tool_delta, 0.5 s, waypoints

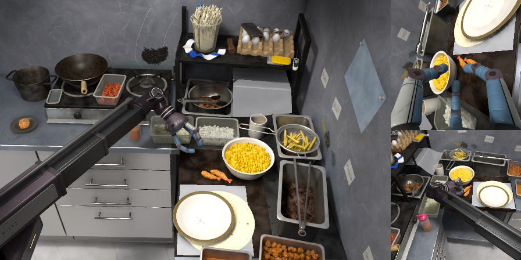R 30 970 1019, 68 52 -51, -42 85 31, 36, tips 0 -26 146, 22 13 147, -22 13 146. Camera 1104, 2 66 75, 100 -3 0

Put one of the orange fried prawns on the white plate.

R505572548501494496501t500499500i500500500m500500500
